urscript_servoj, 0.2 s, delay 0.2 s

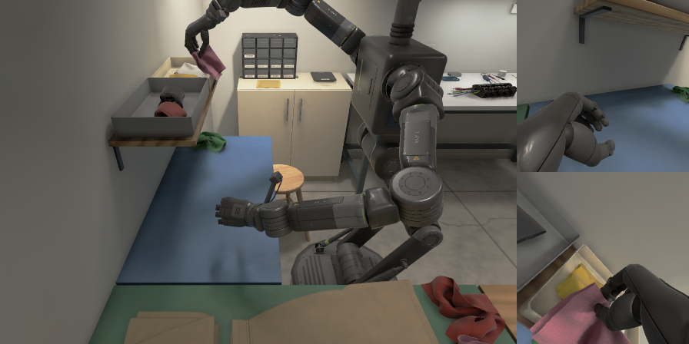R joints 127 22 -120 67 92 -64 39, 641 -174 1260, 9 -20 -98, 100 5 8, 0, tips 16 42 122, 20 56 125, 4 56 124, -13 52 122, -28 54 109. L joints 36 67 -58 85 -34 28 146, 495 300 931, 6 -73 -68, -97 10 -20, 23, tips 15 -28 124, 21 -66 125, 4 -66 125, -13 -67 121, -28 -68 109. Torso joints 370. Base. Camera 430 1033 1538, -1 -84 -55, -100 1 0
servoj([2.2085, 0.3756, -2.0857, 1.1721, 1.6018, -1.1137, 0.6774]) # right
rq_move(255) # right
set_thumb([0.016, 0.042, 0.122]) # right
set_index([0.020, 0.056, 0.125]) # right
set_middle([0.004, 0.056, 0.124]) # right
set_ring([-0.013, 0.052, 0.122]) # right
set_little([-0.028, 0.054, 0.109]) # right
servoj([0.6356, 1.1679, -1.0038, 1.4840, -0.6010, 0.4909, 2.5437]) # left
rq_move(195) # left
set_thumb([0.015, -0.028, 0.124]) # left
set_index([0.021, -0.066, 0.125]) # left
set_middle([0.004, -0.066, 0.125]) # left
set_ring([-0.013, -0.067, 0.121]) # left
set_little([-0.028, -0.068, 0.109]) # left
set_torso([0.370])
set_base([0.000, 0.000, 0.0000])

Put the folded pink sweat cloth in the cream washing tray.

servoj([2.1446, 0.3235, -2.1016, 1.0558, 1.6127, -1.0662, 0.6323]) # right
set_thumb([0.017, 0.050, 0.119]) # right
set_index([0.020, 0.050, 0.123]) # right
set_middle([0.004, 0.054, 0.123]) # right
servoj([0.6357, 1.1686, -1.0037, 1.4851, -0.6008, 0.4907, 2.5441]) # left
set_ring([-0.013, -0.066, 0.121]) # left
set_little([-0.028, -0.069, 0.109]) # left
set_base([0.000, 0.000, 0.0001])
